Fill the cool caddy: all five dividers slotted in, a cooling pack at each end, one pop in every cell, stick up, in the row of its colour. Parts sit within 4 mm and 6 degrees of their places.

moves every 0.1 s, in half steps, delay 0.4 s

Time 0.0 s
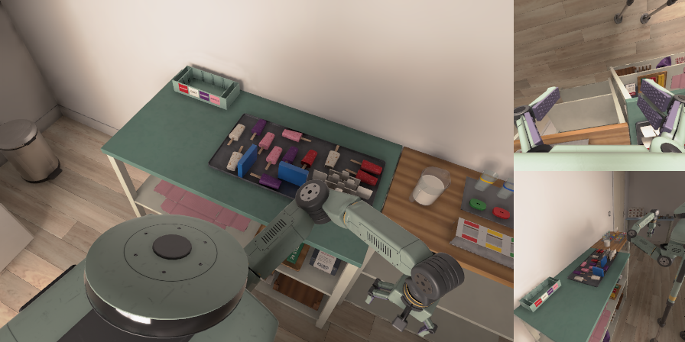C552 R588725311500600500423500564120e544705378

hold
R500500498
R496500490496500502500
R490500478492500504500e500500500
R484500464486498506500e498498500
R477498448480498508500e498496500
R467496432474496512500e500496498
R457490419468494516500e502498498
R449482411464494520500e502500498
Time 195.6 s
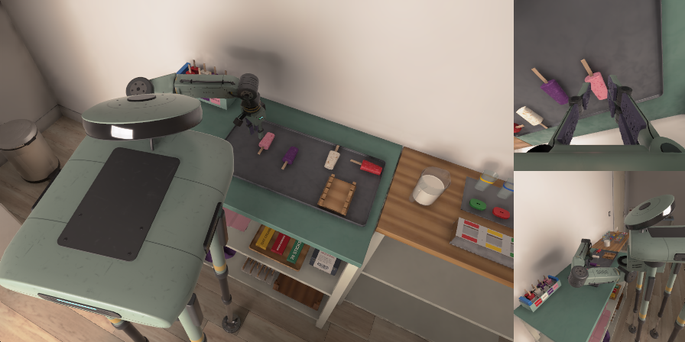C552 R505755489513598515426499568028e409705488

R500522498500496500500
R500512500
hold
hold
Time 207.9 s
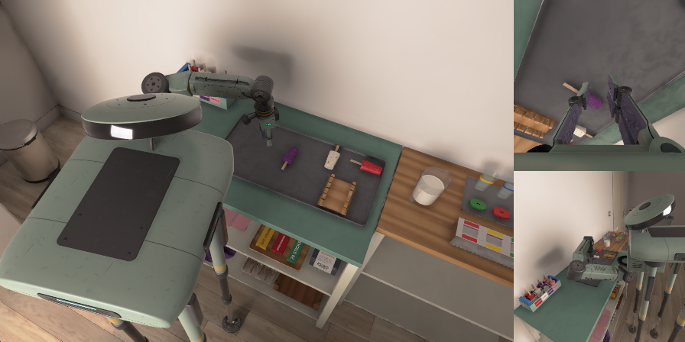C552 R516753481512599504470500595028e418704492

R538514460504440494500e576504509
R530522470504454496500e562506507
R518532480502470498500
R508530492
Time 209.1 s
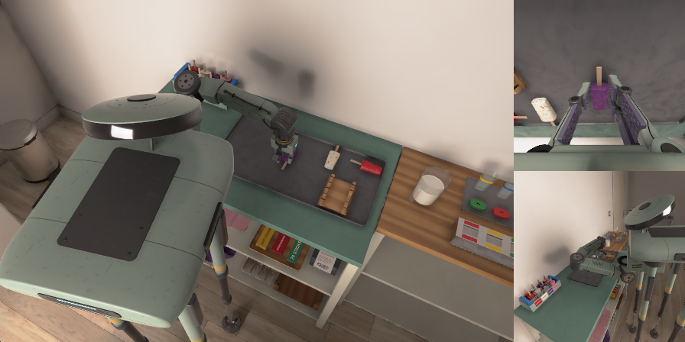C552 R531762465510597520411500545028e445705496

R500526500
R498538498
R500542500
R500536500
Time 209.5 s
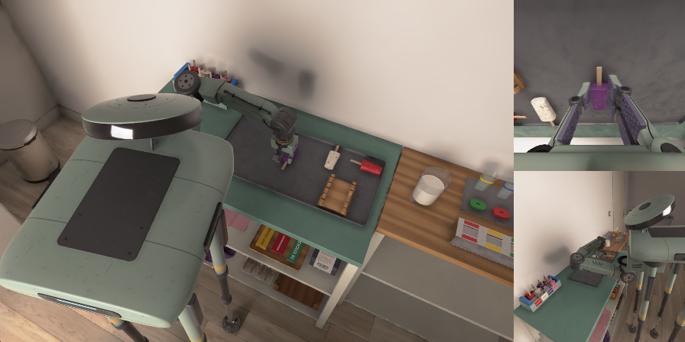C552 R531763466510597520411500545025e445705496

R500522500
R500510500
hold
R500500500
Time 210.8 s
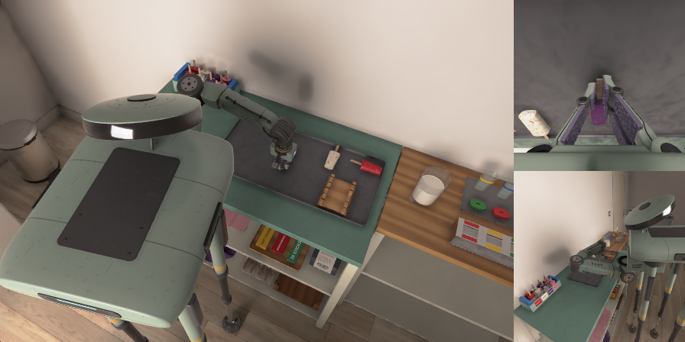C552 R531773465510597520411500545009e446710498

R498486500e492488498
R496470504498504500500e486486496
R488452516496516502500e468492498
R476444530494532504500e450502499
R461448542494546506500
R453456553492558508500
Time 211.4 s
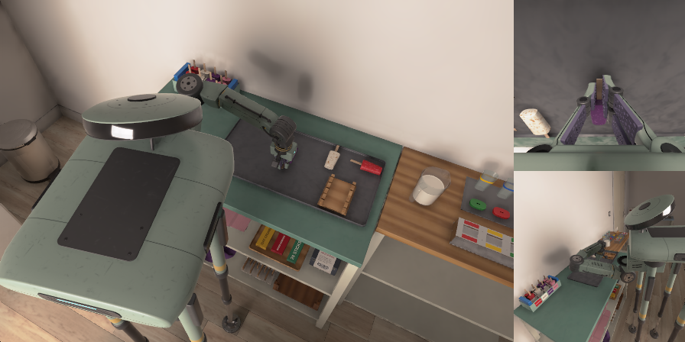C552 R530771466510597520411500545009e446709498

R449468557490562510500
R449478557492562512500
R447480559494564514500e456506491
R447480557494562516500e462474484
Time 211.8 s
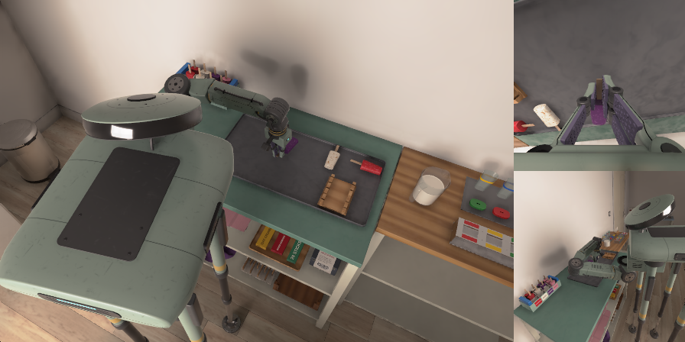C552 R523759474511599511430500571009e432712498

R445478559496564518500e470456480
R447478559498562520500e480456482
R449478559502560522500e488454482
R449476559504560522500e494464486
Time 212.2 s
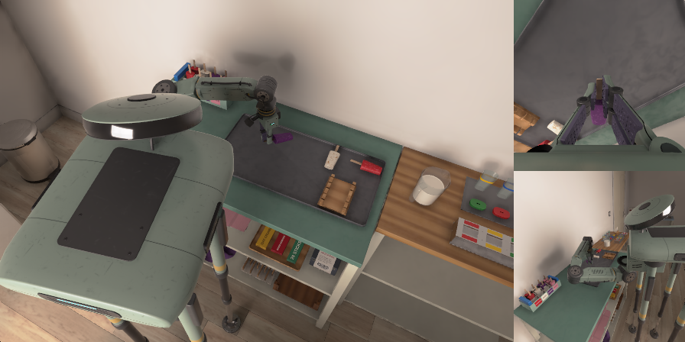C552 R513755485506600502463501593009e424716497

R447476559506560524500e496478490
R445476561508562526500e492468484
R447476563512560524500e486456476
R447472563514558524500e480464478
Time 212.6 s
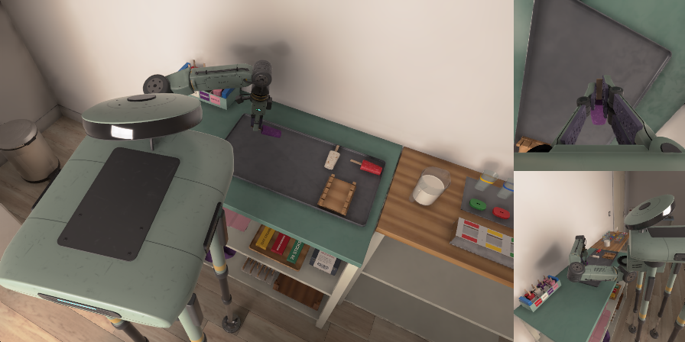C552 R500749499489599501513500599009e418706493

R445474561518558524500e474480482
R447474563520560524500e462488480
R447474565524558522500e452490473
R447472565526558518500e440496467
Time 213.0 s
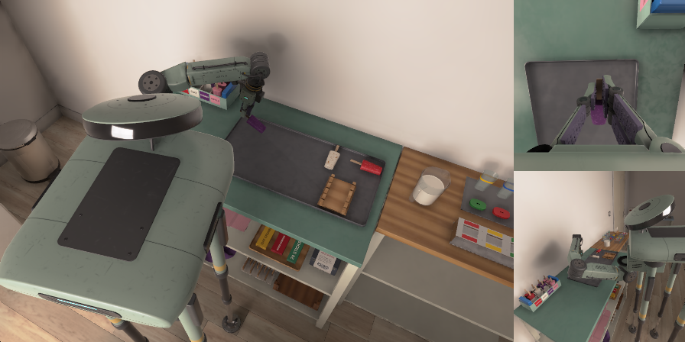C552 R490745511477596514550500587009e417700490

R447472565530556516500e428510465
R447472565532554514500e418528465
R447472567534554512500
R447472567536554508500
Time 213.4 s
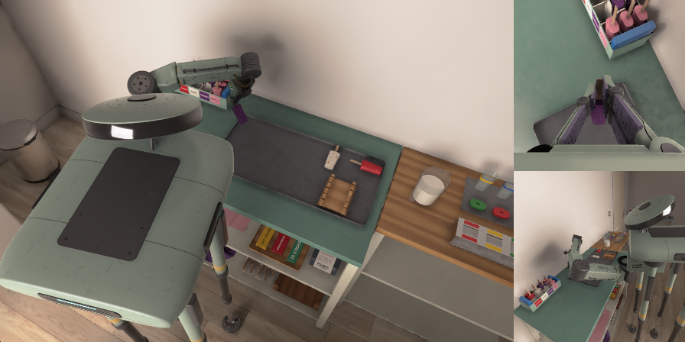C552 R478739525472588539581500558009e409697485

R445470569538554504500
R445468569540552502500
R445468569542550499500e407592423
R445472569542548493500e423604425
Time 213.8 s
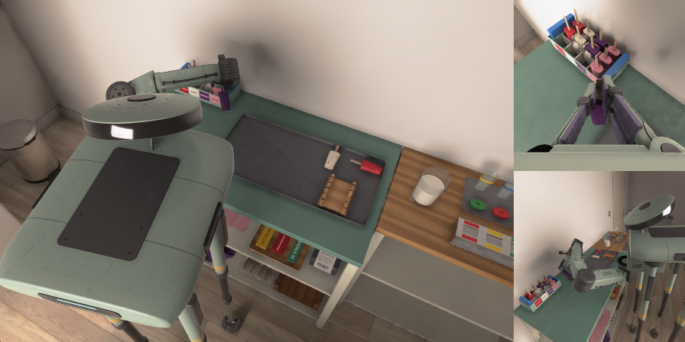C552 R467733539485573567598500522009e392702477

R449484565540544490500e439602429
R453500559536540488500e457594439
R466520540526530490500
R480536524516518492500
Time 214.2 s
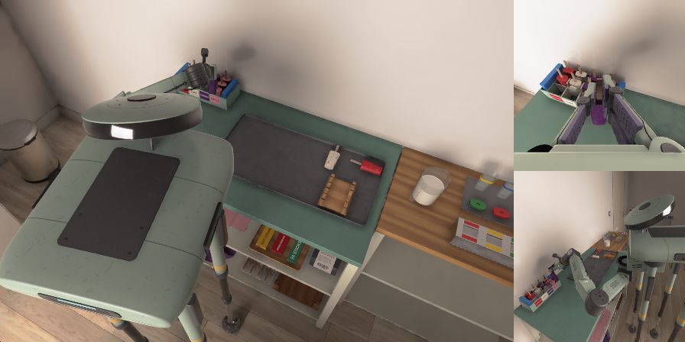C552 R455726554514550586599500484009e372717462

R494534510506508496500
R500524504
R500512500
hold
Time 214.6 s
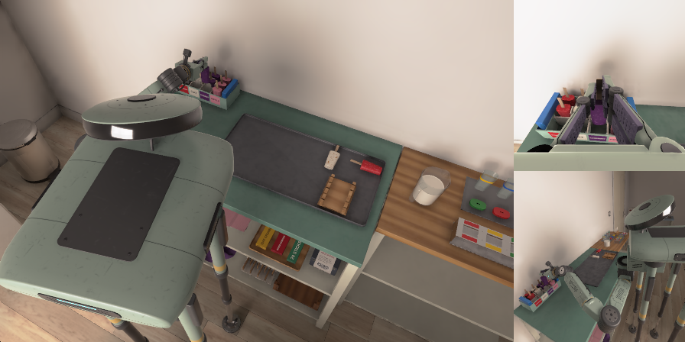C552 R446729565539527588591501459009e362739449

hold
hold
R500510500
R500522498
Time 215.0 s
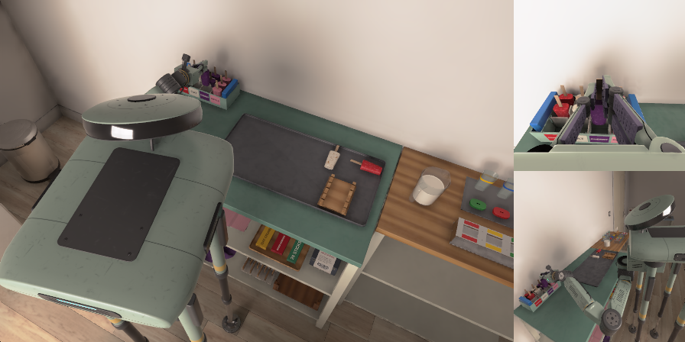C552 R446732565540527588591500458009e362742448

R502538498
R502550498
R500558498500500498500
R500558500
R500548500
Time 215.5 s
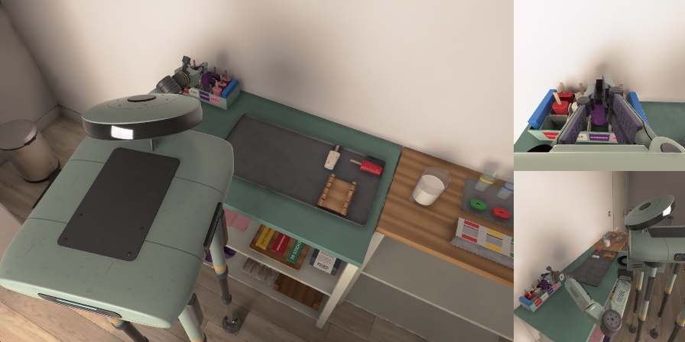C552 R446736565540527588591500458009e362746448

R500536500
R500524498
R500514500
R500506500
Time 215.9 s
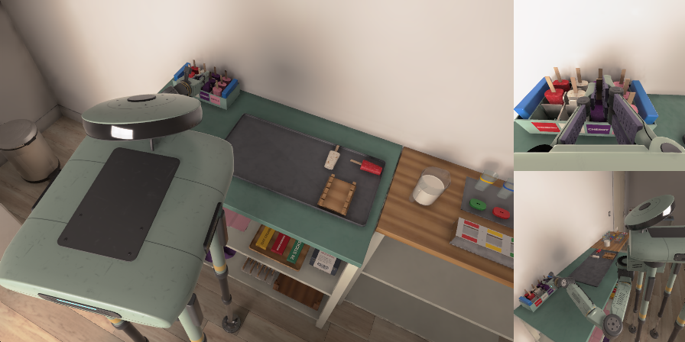C552 R446748565540526588591499458009e363755446

hold
hold
hold
R500500500500500500512
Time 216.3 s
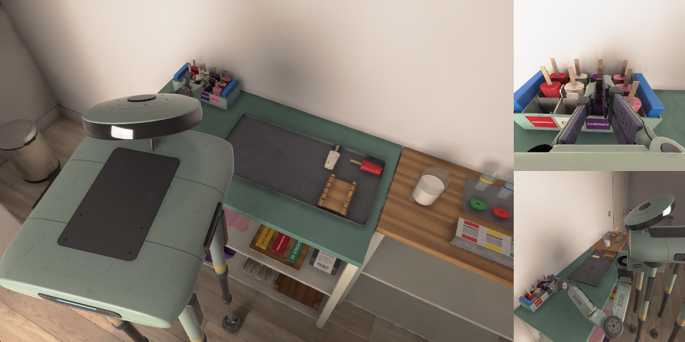C552 R446752565540526588591499458009e363757445

hold
hold
hold
hold
hold
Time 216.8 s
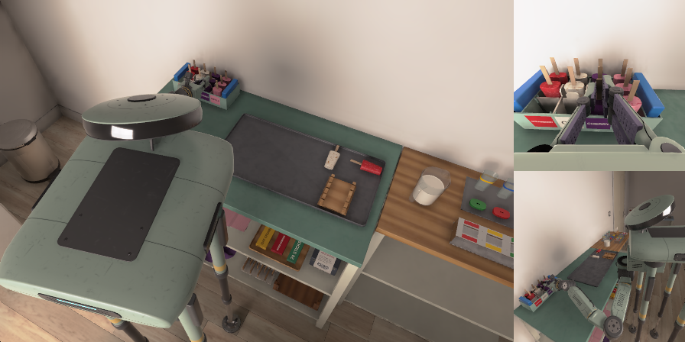C552 R446752565541526588591499458013e363757445

R496490490
R492480478498500500507
R499468458496496502500
R519464446492490504500
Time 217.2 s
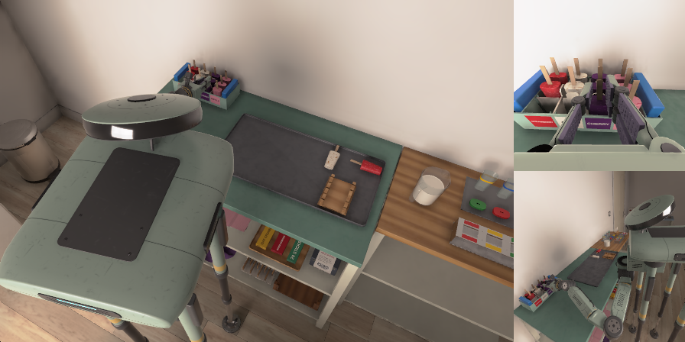C552 R446752565541526588591499458021e363757445

R555478441484482508500
R589494441476474510500
R609504441472470508500
R611506441472468506500
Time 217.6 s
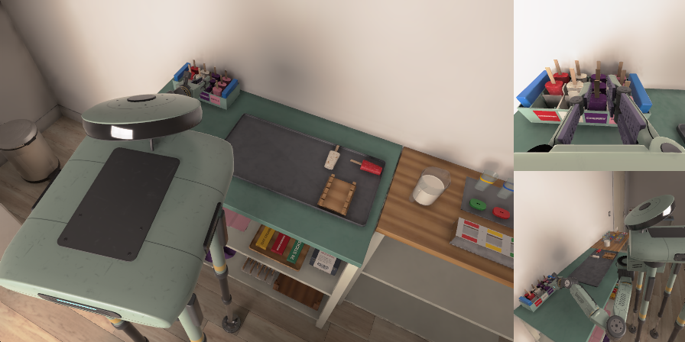C552 R446747558538529588592499460028e361754443

R613506439470466506500
R613504439470466506500
R615504437470466504500e659408616
R613504437470468502500e655378576
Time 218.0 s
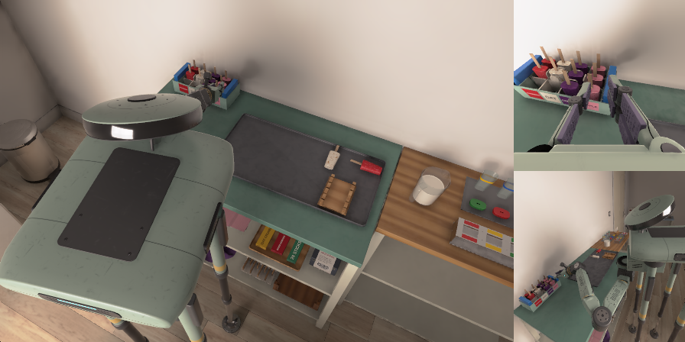C552 R465746546520545587597499478028e368744459

R613504437470468500500e655370546
R615504435470468496500e656392526
R611504439472468494500e648442520
R611504439472468492500e646482518
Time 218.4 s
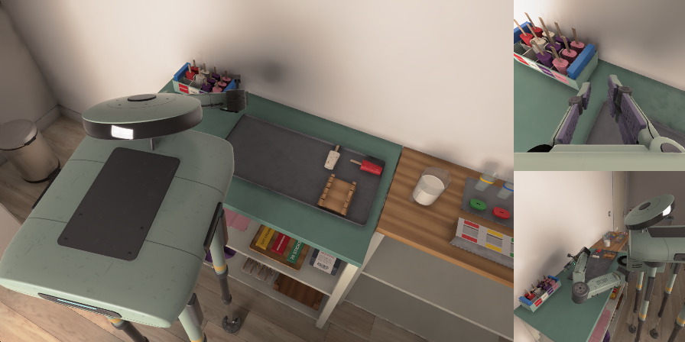C552 R488747533499564577600499502028e396726487

R615506437470468492500e640482504
R613506437472470490500e626482492
R617502435474468486500e622500490
R615504437474468486500e614518487
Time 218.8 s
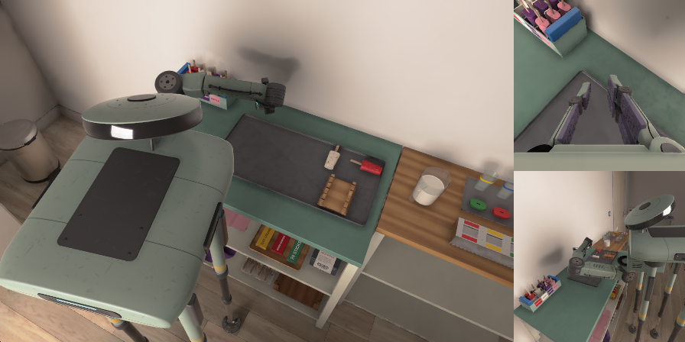C552 R512748520484578560596500527028e429705495

R613508439474470484500e606524483
R615506439476470482500e600526477
R615504439478470480500e596524471
R613504439478468480500e586524467
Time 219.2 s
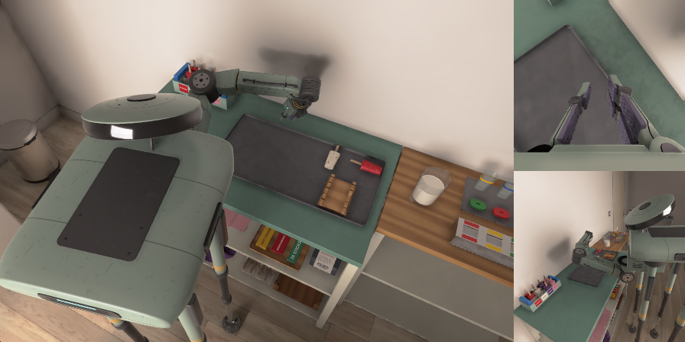C552 R540749504479591535586500552028e464704493

R613504441480468478500e578520463
R615506439480468476500e574520461
R617506439482468474500e571522459
R615506441484470474500e565520457
